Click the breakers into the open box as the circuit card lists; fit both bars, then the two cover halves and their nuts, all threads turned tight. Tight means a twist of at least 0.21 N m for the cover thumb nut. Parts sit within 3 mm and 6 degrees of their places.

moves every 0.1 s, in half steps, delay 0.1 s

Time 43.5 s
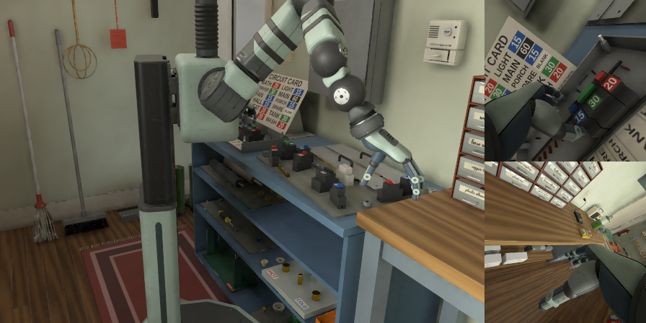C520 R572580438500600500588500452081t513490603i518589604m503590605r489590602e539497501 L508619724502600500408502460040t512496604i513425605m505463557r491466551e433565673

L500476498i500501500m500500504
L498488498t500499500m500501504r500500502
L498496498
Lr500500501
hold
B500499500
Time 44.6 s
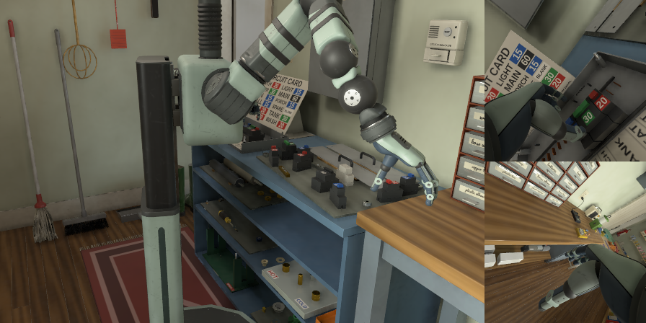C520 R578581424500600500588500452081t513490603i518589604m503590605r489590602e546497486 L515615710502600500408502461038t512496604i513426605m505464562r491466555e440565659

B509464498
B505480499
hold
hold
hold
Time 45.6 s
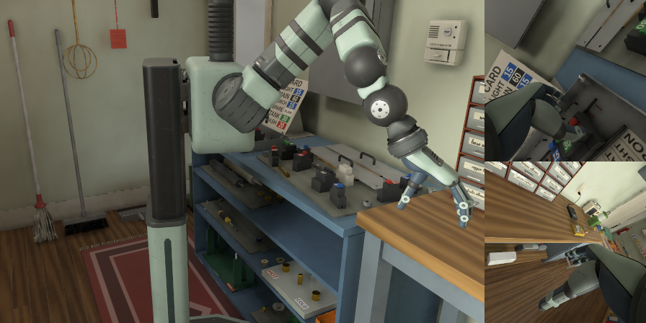C520 R582581413500600500587500451081t513490603i518589604m503590605r489590602e550497477 L521615700502600500408502461038t512496604i513426605m505464562r491466555e445565650

hold
hold
L513500481
L529498464
L546500444
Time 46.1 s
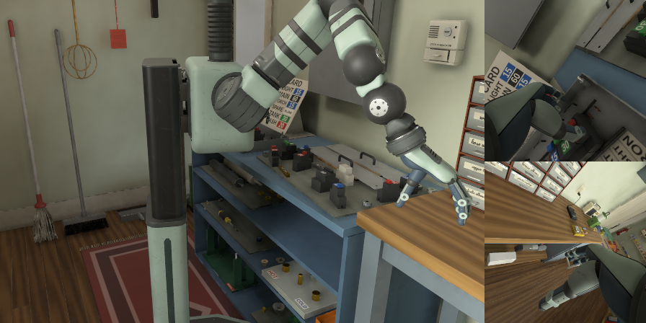C520 R582580414500600500587500451081t513490603i518589604m503590605r489590602e549497477 L523615697502600500408502461038t512496604i513426605m505464562r491466555e445565650

L561500429
L574500416
L581500407
L583500403
L581498403
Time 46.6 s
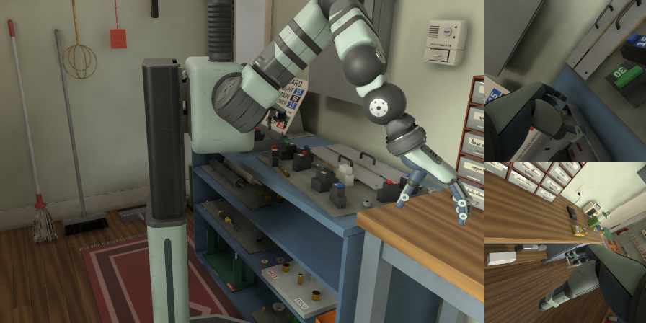C520 R582580414500600500587500451081t513490603i518589604m503590605r489590602e550497477 L541615677501600500408501461038t512496604i513426605m505464562r491466555e450564653

L579498406
L581500405500502498500
L581500405
L581500403
L581500403
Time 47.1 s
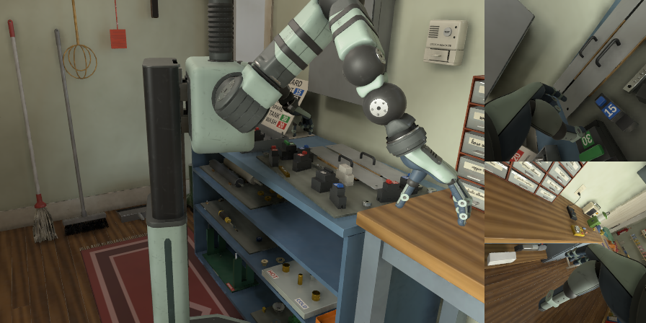C520 R582580414500600500587500451081t513490603i518589604m503590605r489590602e549497477 L566614648501600500408501461038t512496604i513426605m505464562r491466555e480550660

L579500404
L581498403
L579498404
L579498404e620474443
L579500406
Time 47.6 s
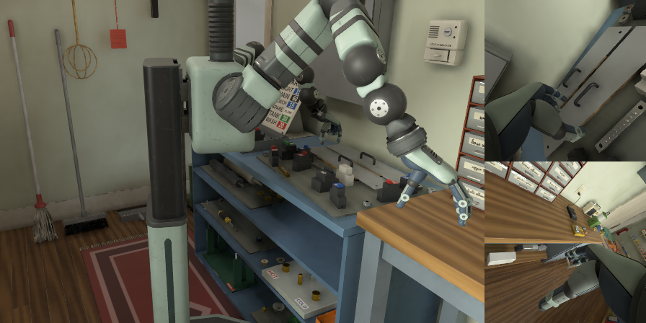C520 R582581414500600500587500451081t513490603i518589604m503590605r489590602e549496477 L588614622501600501408501461038t512496604i513426605m505464562r491466555e516539650

L579500406
L579498406
L579500404498502500500
L577502406e573504406
L579500406e566510399
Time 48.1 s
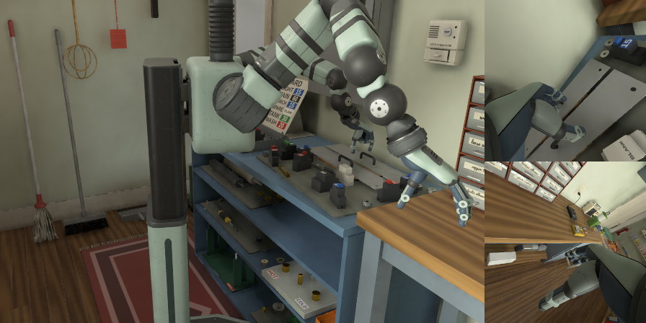C520 R582581414500600500587500451081t513490603i518589604m503590605r489590602e549496477 L608614599500600500408500461038t512496604i513426605m505464562r491466555e538537631

L575502410e558510391
L575504412e549518386
L572510414500500500500
L561514429
L550516444
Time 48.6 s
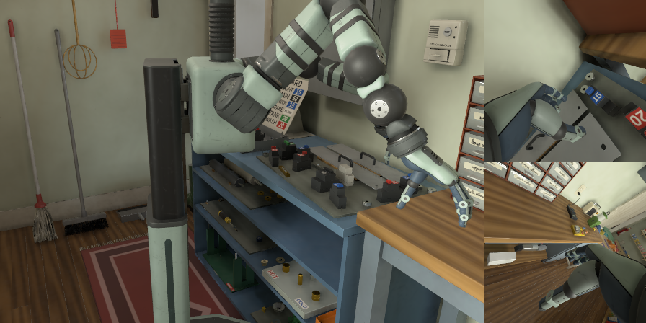C520 R582581413500600500587500451081t513490603i518589604m503590605r489590602e549496477 L631615572500600500408500462038t512496604i513426605m505464562r491466555e554544594

L531518465
L515518483
L506512496
L500504502
hold
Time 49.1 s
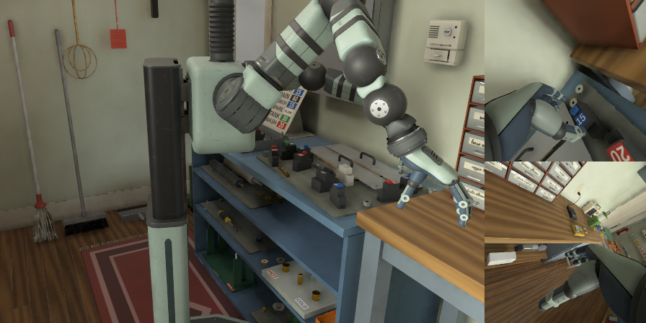C520 R582581414500600500587500451081t513490603i518589604m503590605r489590602e549496477 L637618566501600500408501462038t512496604i513426605m505464562r491466555e554550583

hold
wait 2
L494500504
L494502506
hold
hold
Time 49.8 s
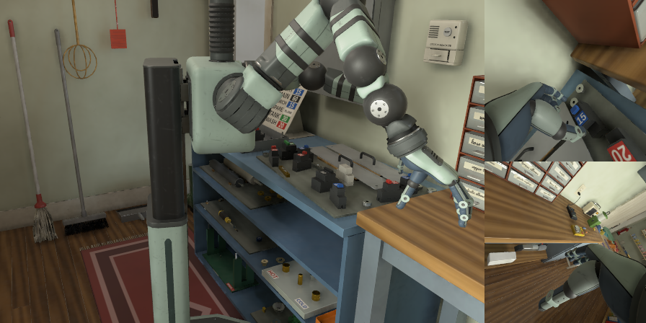C520 R582581414500600500587500451081t513490603i518589604m503590605r489590602e549496477 L636618567501600500408501462038t512496604i513426605m505464562r491466555e554549584

hold
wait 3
L496518500t500496500i500504500
L496536500500498500500t500495500i500505500
L496542500t500495500i500505500
L498534500t500496500i500505500
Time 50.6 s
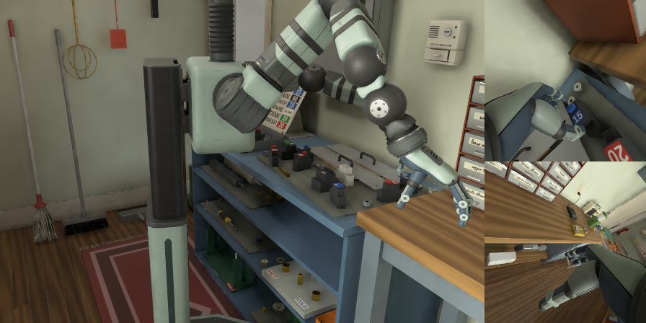C520 R582581414500600500587500451081t513490603i518589604m503590605r489590602e549496477 L636622566501600500408501461034t513493604i513429605m505464562r491466555e554552583

L496520500t500496500i500505500
Lt500496500i500505500
Lt500496500i500505500
Lt500501500i500501500
Lt501485498i501515497m500500499r500500499
Lt503470492i504530491m500500497r500500497
Lt504459484i506539483
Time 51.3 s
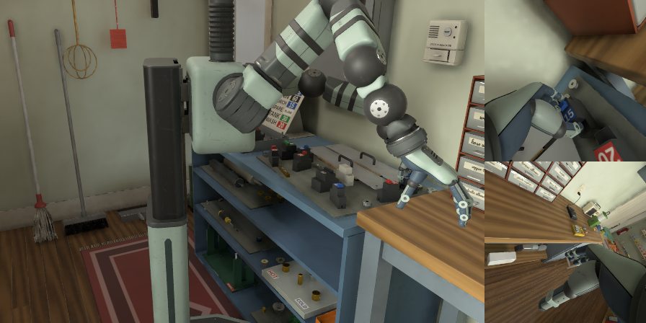C520 R582581414500600500587500451081t513490603i518589604m503590605r489590602e549496477 L636626566501600500408501461025t513487604i512435605m505464562r491466555e554555582

Lt504460485m500500497
Lt504459483i505539482m500500497r500500498
Lr500500498
Lm500500497r500500498
hold
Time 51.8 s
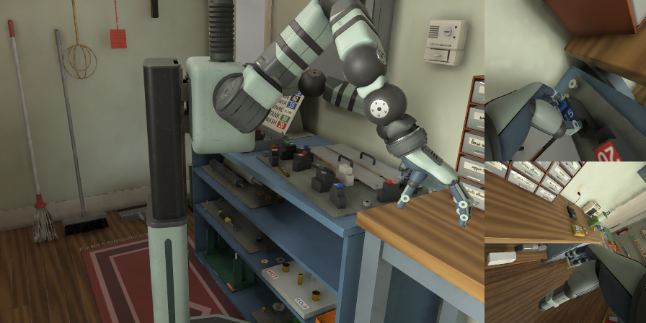C520 R582581414500600500587500451081t513490603i518589604m503590605r489590602e549496477 L636626566501600500408501461023t512485604i513436605m505463556r491466551e554555582

L498498502i506540482m500500498r500499498
L498480502m500500498
L496458502
L491440509m500499498r500499498
L481434518
L461444543
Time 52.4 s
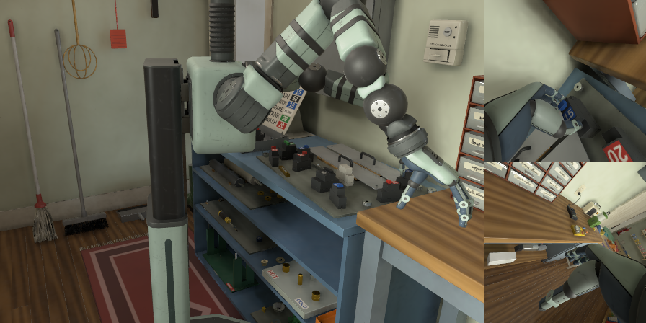C520 R582581413500600500587500451081t513490603i518589604m503590605r489590602e549496477 L635617567501600501408501461023t512485604i513436605m505463553r491465548e554546587

L441462567e482452608
L426478586498500502500
L417488595
L413494597
L411496597498498502500
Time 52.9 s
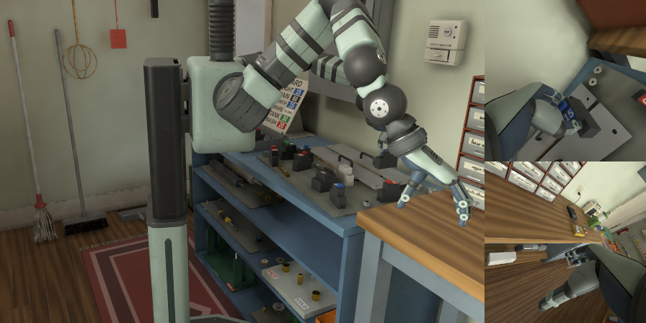C520 R582581414500600500587500451081t513490603i518589604m503590605r489590602e549496477 L617609588500600500408500461024t512485604i513436605m505462553r491464547e545536620

L411498597e428492604
L411498599500498504500e419498597
L413498599
L415498597498500504500
L413498599
